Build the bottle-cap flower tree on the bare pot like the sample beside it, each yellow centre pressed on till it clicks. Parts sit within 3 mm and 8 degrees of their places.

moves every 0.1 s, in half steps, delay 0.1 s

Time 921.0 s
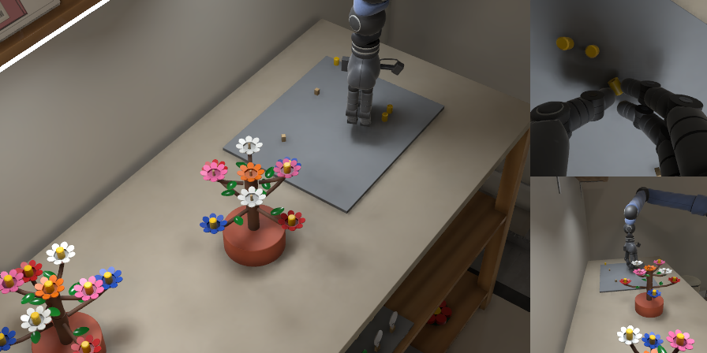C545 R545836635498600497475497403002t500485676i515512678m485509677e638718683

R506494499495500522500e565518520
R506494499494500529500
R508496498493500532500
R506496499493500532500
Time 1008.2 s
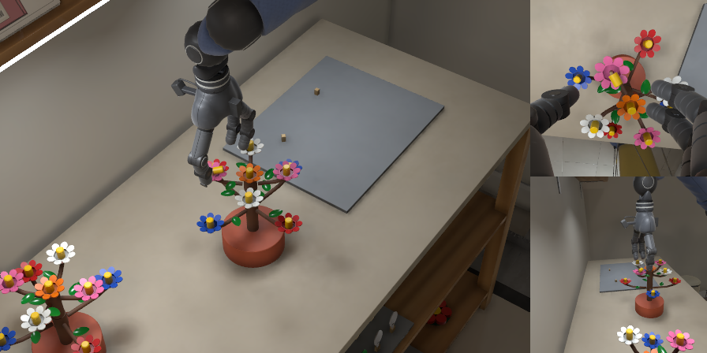C545 R472783548503600504552496585081t500441677i515546677m485544675e570669588

Rt500509498i500489488m500489490
Rt500511491i500490493m500490496
Rt500512486i500491497m500491498
Rt500512484i500494499m500495499
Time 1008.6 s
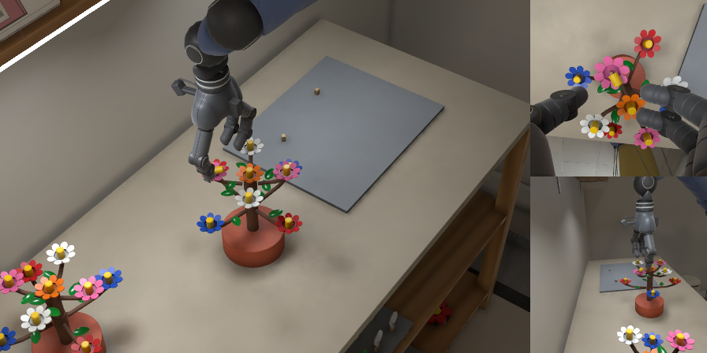C545 R472783548503600504552496585055t500453675i515531661m485530660e570669588

Rt500511489i500495500m500497500
Rt500509494
Rt500507498
Rt500506500m500499500
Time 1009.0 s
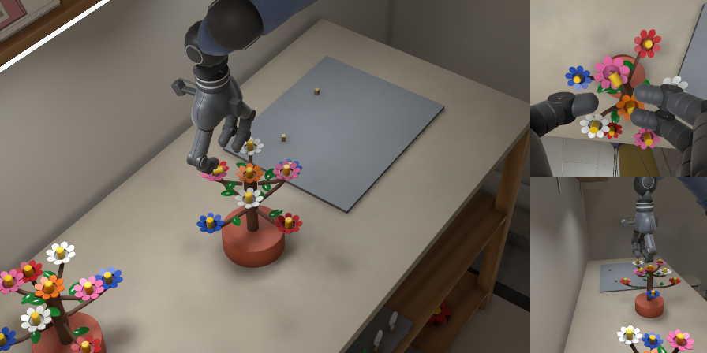C545 R472783548503600504552496585034t500468659i515525660m485524660e570669588

Rt500505501
Rt500504500i500499499
Rt500502500i500499500
Ri500498499m500498499
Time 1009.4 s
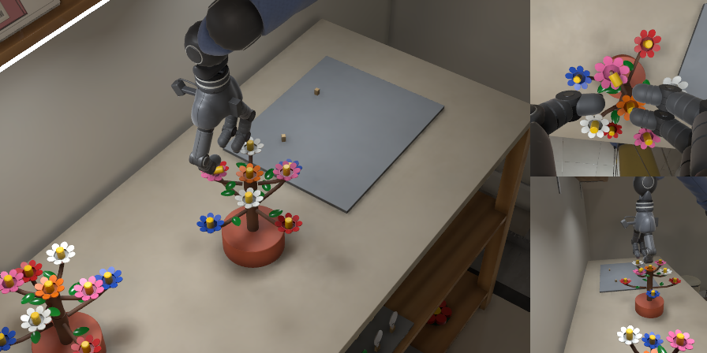C545 R472783548503600504552496585027t500474659i515524660m485524660e570669588

R500500500501498502500i500500501m500499500
R500504500501494502500i500501500m500500501
R502504499500492500500m500501500
R501504497498492501500
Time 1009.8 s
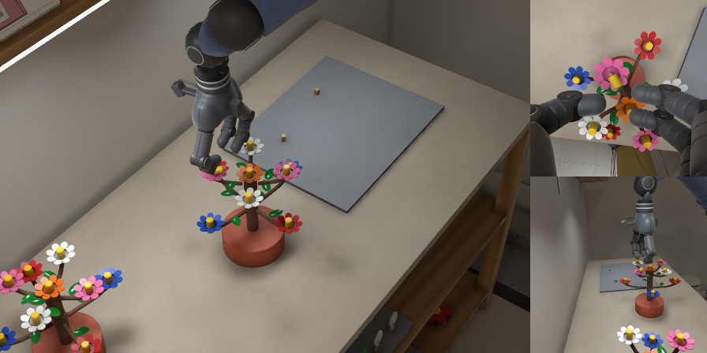C545 R472784549502600504550496587025t500475658i515523660m485523660e570669589

R501504497498492501500
R502502499500492500500
R501502497500492500500
R501502497500492500500
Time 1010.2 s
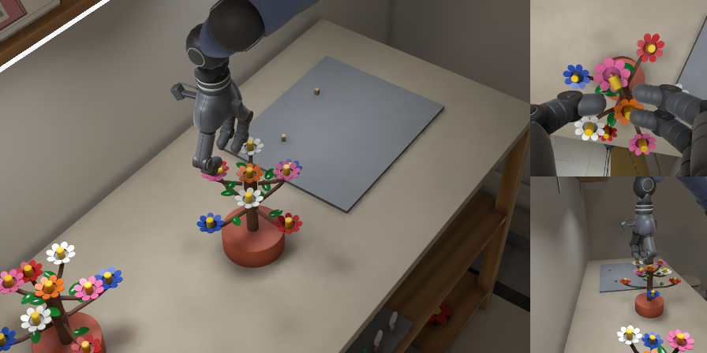C545 R471785549502600503544496590026t500475658i515524660m485524660e570669589

R501502497500494500500
R501502497500494500500
R501504497500492500500
R501502497501492502500
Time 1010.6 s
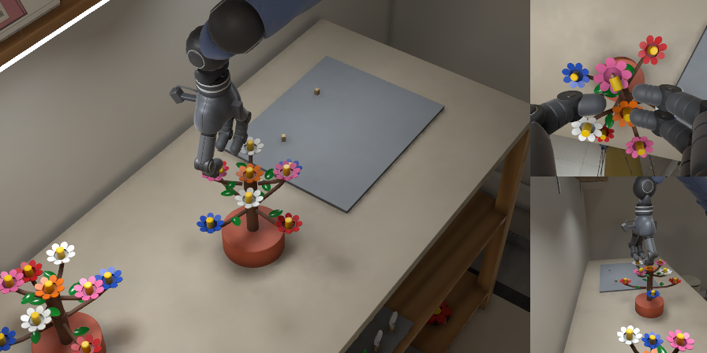C545 R471786549502600503539496592026t500475658i515524660m485524660e570669589

R501502497501492502500
R502502499500492500500
R502502499500492500500
R499502498500494500500
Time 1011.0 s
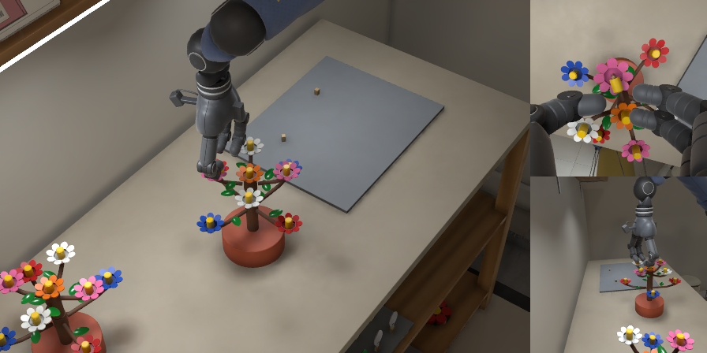C545 R471787549501600503533497594026t500475658i515524660m485524660e570669589

R501502497500494500500
R501504497500492500500
R502504499500492500500
R501506497500494500500
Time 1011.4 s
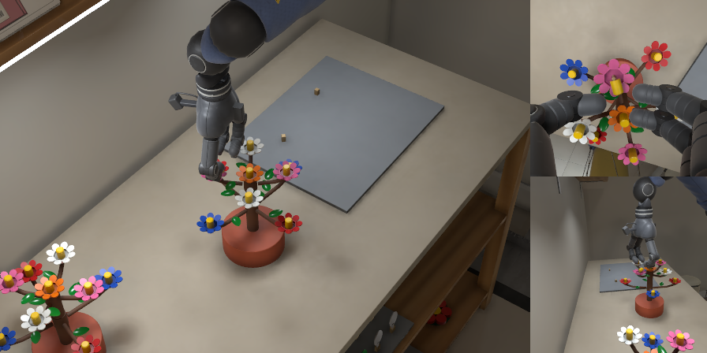C545 R471788549501600503528497596026t500475658i515524660m485524660e570669589

hold
hold
hold
R504506498t500501500i500499500
R504512498t500502500m500499500
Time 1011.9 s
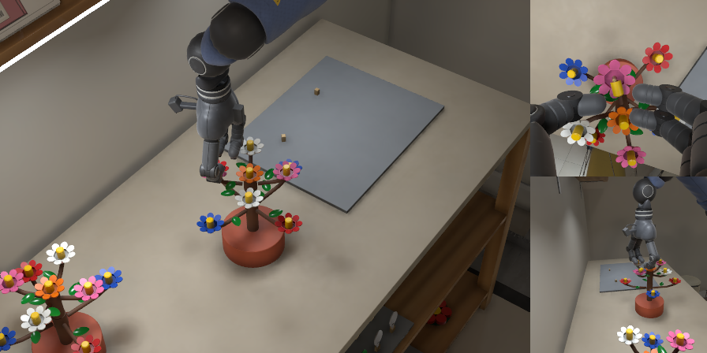C545 R471789549501600503526497596026t500475658i515524660m485524660e570669589

R501512497500498500500t500501500
R501508497t500502500i500499500
R501506497m500499500
R501506497t500499500i500500501m500501500
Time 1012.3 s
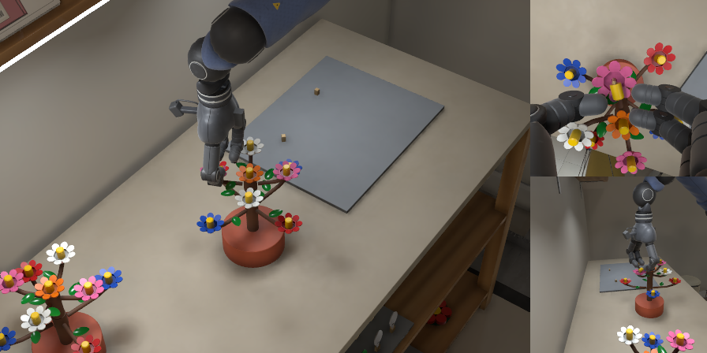C545 R471792549501600503525497597024t500476658i515523660m485523660e569671589

Rt500501500i500499500m500499500
Rt500499500i500500501m500501500
Rt500502499i500499499m500499500
Rt500503500i500496500m500497500
Rt500504500i500495499m500496500
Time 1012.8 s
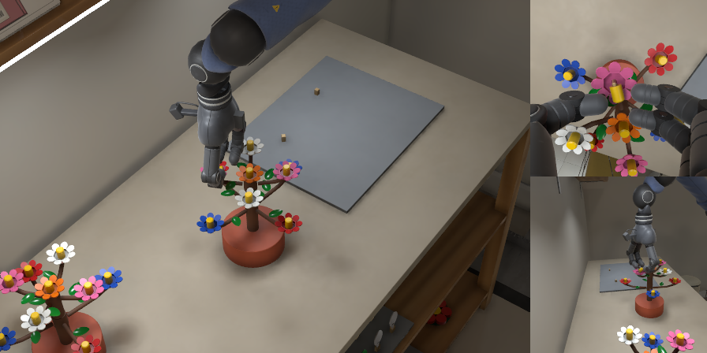C545 R471793549501600503525497597023t500477658i515523660m485523660e569671590

Ri500495500m500496500
Rt500503500i500495500m500496500
Rt500503500i500495500m500496500
Rt500503500i500495500m500496500
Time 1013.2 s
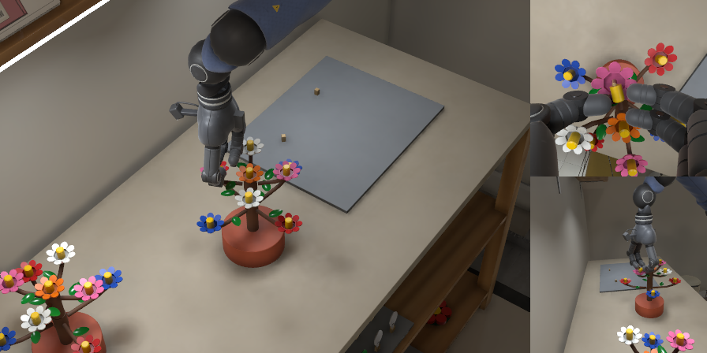C545 R471793549501600503525497597014t500481658i515517660m485519660e569671590

Rt500503500i500495500m500496500
Rt500503500i500495500m500496500
Rt500499500i500500501m500496500
Ri500500499m500496501
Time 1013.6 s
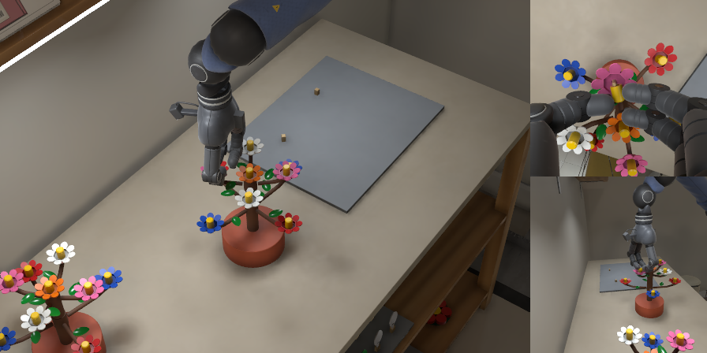C545 R471793549501600503525497597007t500483659i515513661m485514660e569671590

Rm500496500
Rm500495500
Rt500502499i500498499m500500499
Rt500503499m500500499
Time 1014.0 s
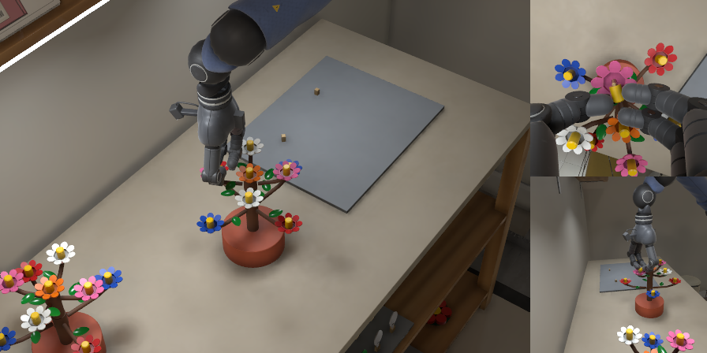C545 R471793549501600503525497597006t500482659i515513660m485509660e569671590

Rt500506500i500495500m500498500
Rt500502499i500499499m500499500
Rm500498500
Ri500498498
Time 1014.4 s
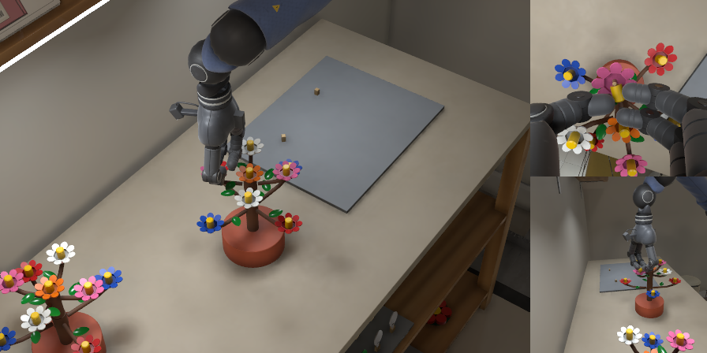C545 R471793549501600503525497597003t500484659i515513661m485508660e569671590

Rt500502499i500496499m500498500
hold
hold
hold
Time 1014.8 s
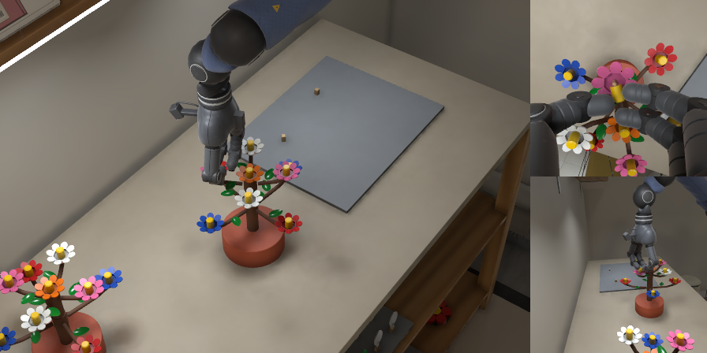C545 R471793549501600503525497597003t500484659i515513661m485507659e569671590

hold
hold
R504496498
R504494498
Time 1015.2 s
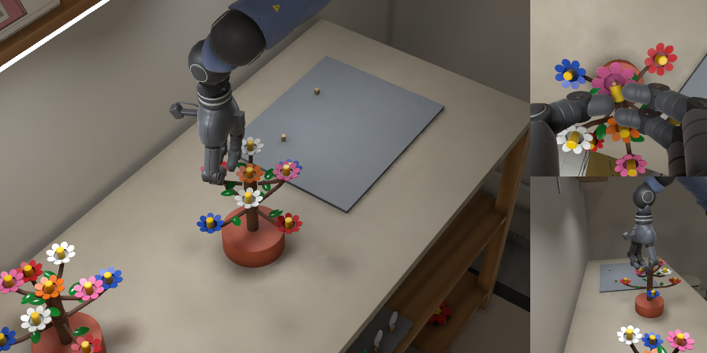C545 R471793549501600503525497597003t500484659i515513661m485506659e569671590

R503490496
R503488496
R503486496
R502484499
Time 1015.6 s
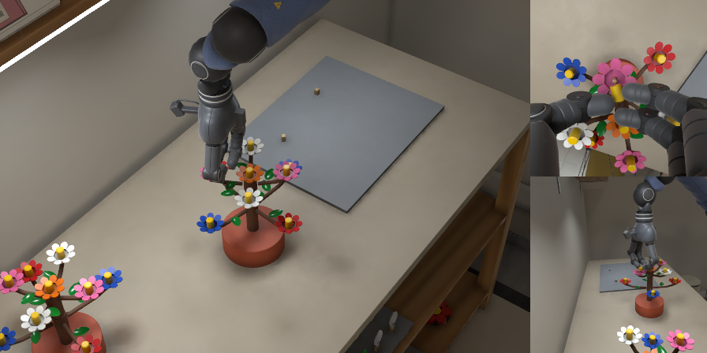C545 R472791549501600503525497597003t500484659i515513661m485506659e569671590

R502480499
R501478497
R503480496
R503484496
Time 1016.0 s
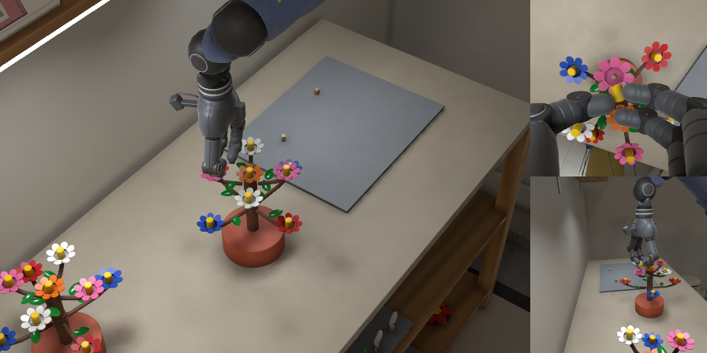C545 R472788549501600503525497597003t500484659i515513661m485506659e571669589

R501490497
hold
hold
R509488505
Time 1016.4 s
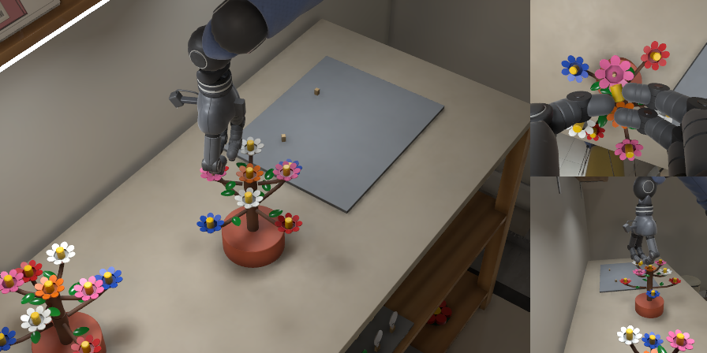C545 R472786549501600503525497597003t500484659i515513661m485506659e571668589

R520478515500502500500
R537476527500510500500
R550480536500520500500
R548484537500530500500
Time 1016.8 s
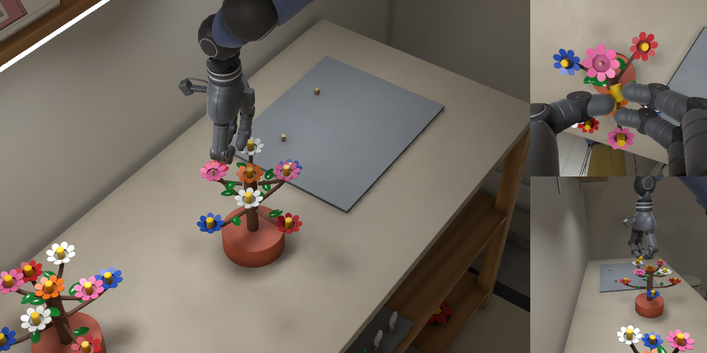C545 R477783554501600503531497595003t500484659i515513661m485506659e575665593

R540488530500536500500
R533492522502536499500
R529494520501538497500e513504527
R528496518499538498500
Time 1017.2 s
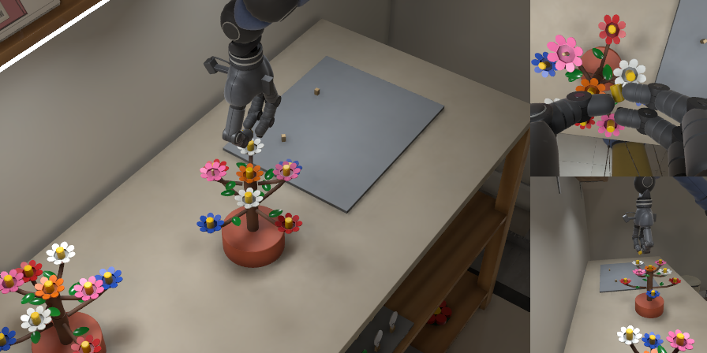C545 R486781561501600503555497584003t500484659i515513661m485506659e581664605

R529496520500536500500
R528496522502536499500
R527496520501538497500
R527498516501538497500
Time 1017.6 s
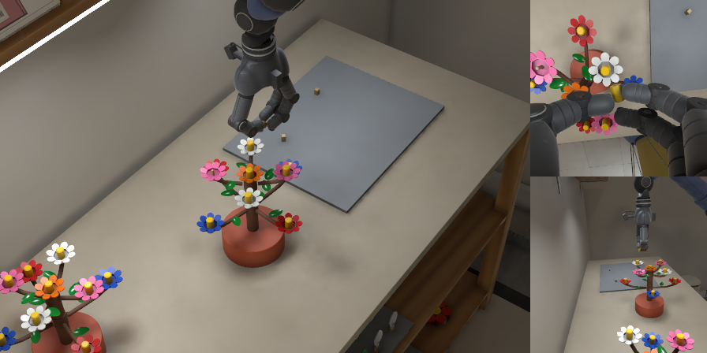C545 R492780566502600502576497564003t500484659i515513661m485506659e585665613

R528500518500536500500
R527500520500536500500
R527500520502538499500
R528500518501538497500
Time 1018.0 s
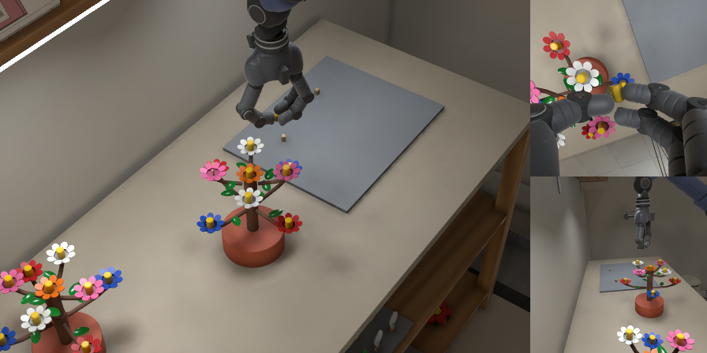C545 R498781571503600501592497540003t500484659i515513661m485506659e589667621

R528502518499536498500
R527502520500536500500e518512534
R527504520502536499500e517510532
R526502519502538499500e515514533
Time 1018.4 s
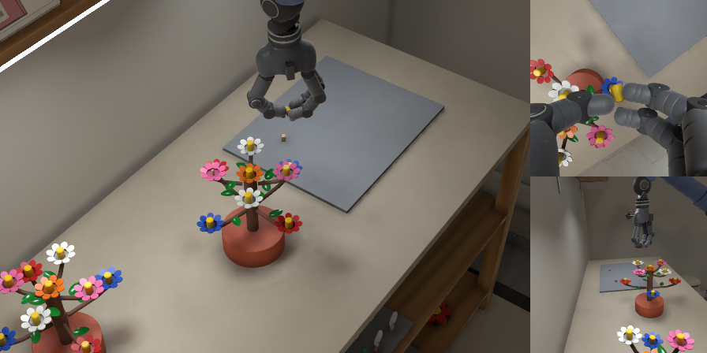C545 R504782575503600500599497512003t500484659i515513661m485506659e593670629

R526506519500538500500e516518534
R526506519500538500500e520510528
R528506518500536500500e525490515
R527506516500536500500e523492516
